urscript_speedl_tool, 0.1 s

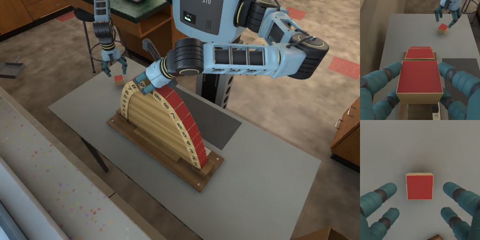R -327 674 836, 0 100 0, 96 0 28, 56, tips 18 -36 131, 19 36 131, -19 36 131, -19 -36 131. L -108 436 495, -57 69 45, 62 0 79, 40, tips 18 28 131, 19 -28 131, -19 -28 131, -19 28 131. Base. Camera 1520, -1 79 61, 100 1 0

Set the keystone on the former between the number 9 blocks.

speedl(in_tool([0.000, -0.003, 0.118, 0.00, 0.00, 0.00]), a=5) # right
rq_move(127) # right
set_thumb([0.000, 0.000, 0.000]) # right
set_index([0.000, 0.000, 0.000]) # right
set_middle([0.000, 0.000, 0.000]) # right
set_ring([0.000, 0.000, 0.000]) # right
speedl(in_tool([-0.004, -0.004, 0.039, 0.00, 0.00, 0.00]), a=5) # left
rq_move(198) # left
set_thumb([0.000, 0.000, 0.000]) # left
set_index([0.000, 0.000, 0.000]) # left
set_middle([0.000, 0.000, 0.000]) # left
set_ring([0.000, 0.000, 0.000]) # left
set_base([0.000, 0.000, 0.00])
